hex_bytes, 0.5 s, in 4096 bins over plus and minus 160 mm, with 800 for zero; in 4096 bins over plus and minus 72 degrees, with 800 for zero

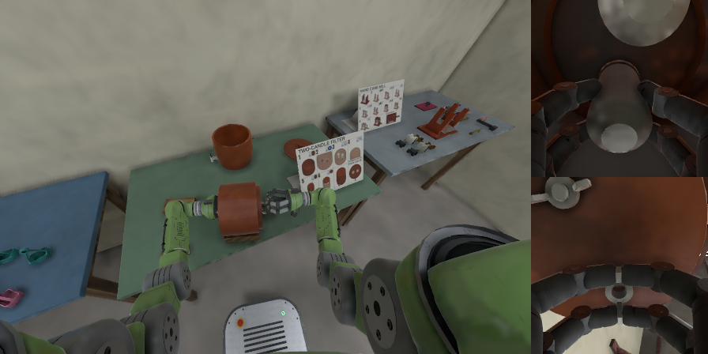R 2 635 395, -100 0 -9, 9 -36 -93, 0, tips 19 -7 130, 18 7 130, -18 7 130, -18 -8 130. L -107 638 384, 99 -1 11, -11 0 99, 26, tips 18 21 145, 18 -21 145, -18 -22 145, -18 22 145. Base. Head -10 50. Camera 796, 0 77 64, 100 0 0

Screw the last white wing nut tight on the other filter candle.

8018008607FE7FEA33FFF800800800800800800800800800800800800800800800800800800EA1800800800800800800800800800800800800800800800800800
